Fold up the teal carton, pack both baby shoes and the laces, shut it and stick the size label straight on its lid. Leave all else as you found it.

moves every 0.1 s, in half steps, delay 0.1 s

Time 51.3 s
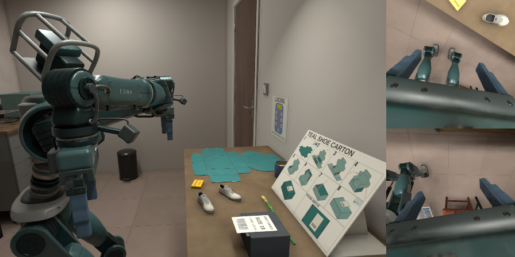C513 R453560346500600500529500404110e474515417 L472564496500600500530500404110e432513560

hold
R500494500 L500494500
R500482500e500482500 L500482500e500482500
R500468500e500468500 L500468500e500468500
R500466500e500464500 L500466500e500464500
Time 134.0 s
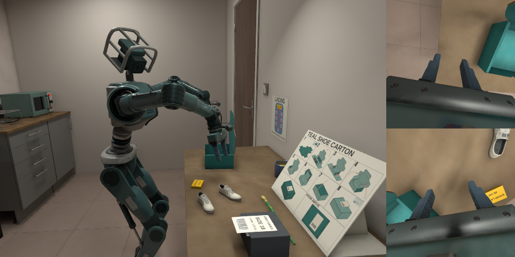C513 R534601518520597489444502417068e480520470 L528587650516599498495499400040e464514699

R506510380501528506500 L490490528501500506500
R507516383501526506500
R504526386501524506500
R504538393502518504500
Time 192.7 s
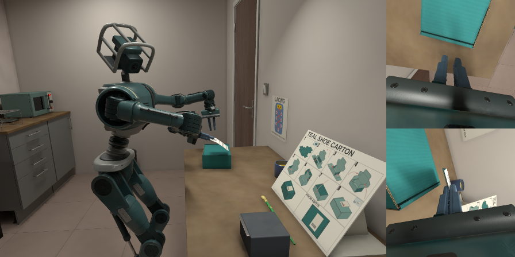C513 R526587568593537508537407497000e498549498 L530587615511599499401511510014e474546670

R495500567
R498500520
hold
hold
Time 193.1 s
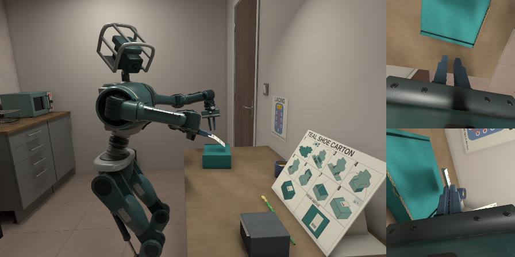C513 R525586580593537507537407496000e497550507 L530587615511599498401511510014e474546670

hold
hold
R503498500
hold
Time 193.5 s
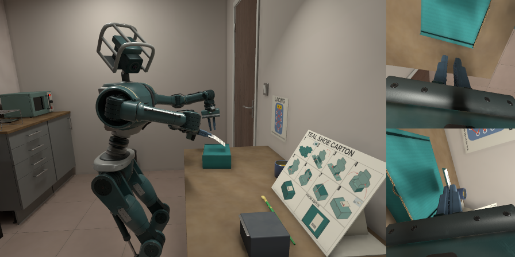C513 R525586580593537508537407496000e497550506 L530587615511599498401511510014e474546670

hold
hold
R507524500 L512502479500500503500
R513548502500500497500 L524506458501500506500
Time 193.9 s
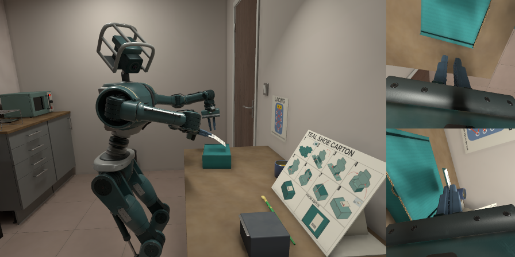C513 R526588580593537508537407496000e497551506 L531587614510599498401510510014e475546669

R508558503 L532508447501500508500
R495552504 L534508448501500508500
R485546504 L531506449500500507500
R483542503e493518510 L530508450500500507500
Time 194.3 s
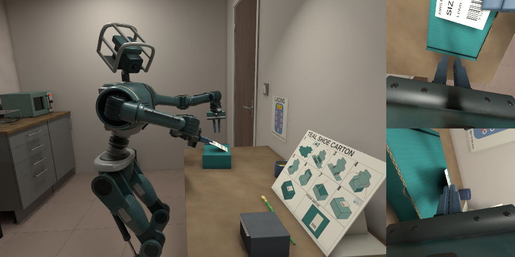C513 R526599581593536508536407497000e495557508 L538588602504600499401504510014e486547658

R484536501 L527512451501500506500
R490530500 L523514450501500506500
R496518499 L516520450
R497506500 L508528450
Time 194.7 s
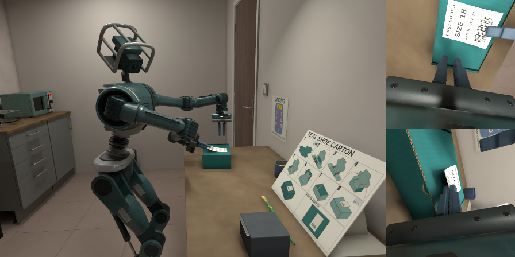C513 R524605581593536508536407497000e494560510 L543591592500600500400500510014e492548647

L503534451
L499536453
L497538452
L498536454
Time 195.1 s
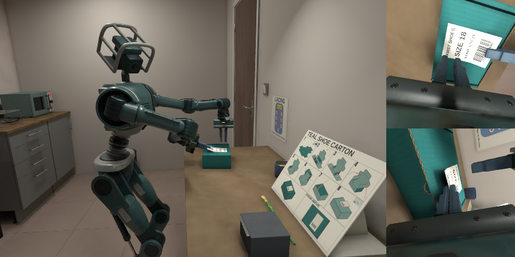C513 R523605581593536508536407497000e494560510 L543599582500600500400500510014e494552639

L498522472
hold
L500500500
L500500500
L500504500
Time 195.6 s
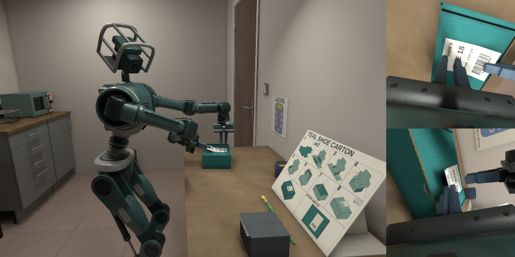C513 R523605581593536508536407497000e494560510 L542602578500600500400500510014e495553637

L500518500
L500536500
L500542500
R500500500500500500513 L500536500
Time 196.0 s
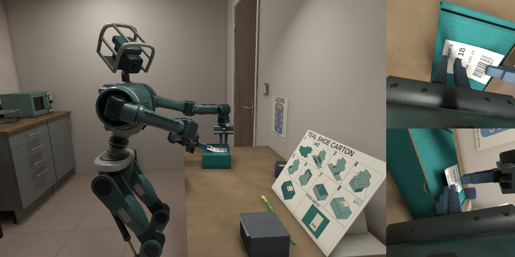C513 R523605581593536508536407497000e494560510 L542607578500600500400500510014e494556636

R500496500 L500522500
R497492500
R484492499500500503500
R467494494499502504500
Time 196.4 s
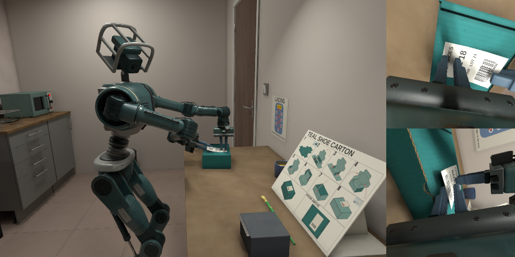C513 R522604581593536508536407497013e494560510 L542608578501600499400501510013e494556636

R458494480498504513500
R459492464497508525517 L496520502500500503515
R468488441496512537500e508492454 L486508502
R474484426495514545540 L471496504
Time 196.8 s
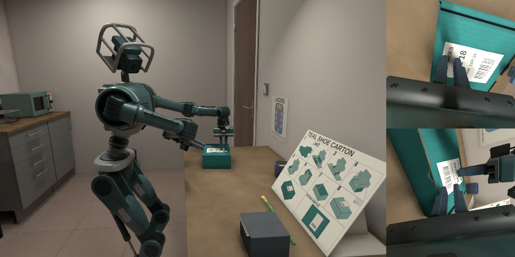C513 R513602576588548504548412496018e494561505 L542608578501600499401501510021e494557637

R486478415498512552538 L461490504
R495474409500508556500 L452488506e489496529
R507468407502506560500 L453498504
R514466407504502561500 L461510504
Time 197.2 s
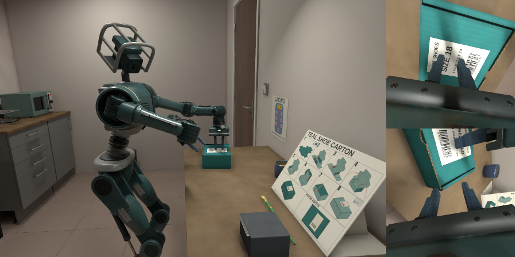C513 R511597558564577497577436493054e495557484 L533606579500600499400500510028e491556643

R518462408504500561500 L473522503
R516462414505500555500 L484524501
R511476446505502535500
L493518500
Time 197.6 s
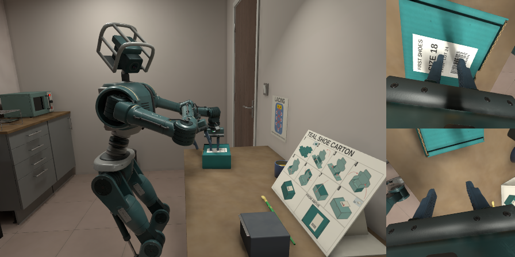C513 R514589540528596500596472490060e491553466 L529608579501600499400502510029e490558645

R503500500500500503500
hold
hold
L493518500501500506500
